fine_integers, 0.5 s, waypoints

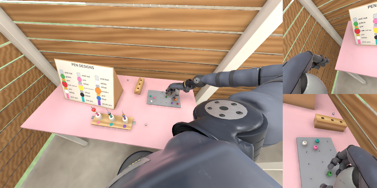R 339 -451 71, -4 21 -98, 99 17 0, 21, tips 15 22 125, 15 72 125, 6 43 74, -9 40 66, -22 39 59. L 445 354 442, 0 0 -100, -100 0 0, 96, tips 15 12 123, 21 -106 124, 4 -106 125, -13 -107 122, -28 -104 102. Base. Head -34 52. Camera 112 -42 625, 51 -35 -79, -56 -83 0
33869,-45086,7124,-19166,-22727,-2019,2068,1495,2182,12480,1530,7167,12511,594,4333,7376,-942,4002,6561,-2164,3896,5944,44461,35366,44198,22207,-22195,8,9600,1507,1202,12308,2108,-10566,12423,400,-10619,12530,-1251,-10690,12154,-2811,-10437,10222,0,0,0,-5952,9042

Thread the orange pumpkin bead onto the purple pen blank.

31787,-50366,5983,-19985,-22051,-2109,2126,1509,2131,12484,1519,7127,12505,585,4352,7407,-943,4006,6572,-2151,3889,5941,44456,35287,44162,22211,-22197,3,9600,1507,1202,12308,2108,-10566,12423,400,-10619,12530,-1251,-10690,12154,-2811,-10437,10222,24,-5,12,-5948,9042
